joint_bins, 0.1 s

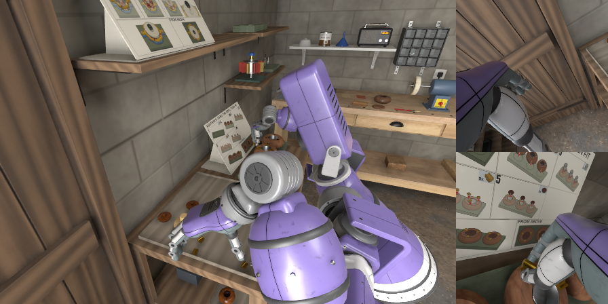R joints 138 104 -94 114 58 -86 65, 386 -560 973, 0 1 -100, 54 -84 -1, 3, tips 16 34 124, 16 59 125, 6 45 63, -10 43 56. L joints 140 79 -49 114 97 -113 35, 370 350 1202, 0 0 -100, -100 0 0, 96, tips 15 12 123, 21 -106 124, 4 -106 125, -13 -107 122. Torso joints 359. Base. Camera 258 654 1592, 20 -85 -49, -98 -22 -2

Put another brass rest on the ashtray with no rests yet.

125 129 131 114 128 133 121 0 128 128 128 128 128 128 128 128 128 128 128 128 128 128 128 128 128 128 128 255 128 128 128 128 128 128 128 128 128 128 128 128 128 128 128 128
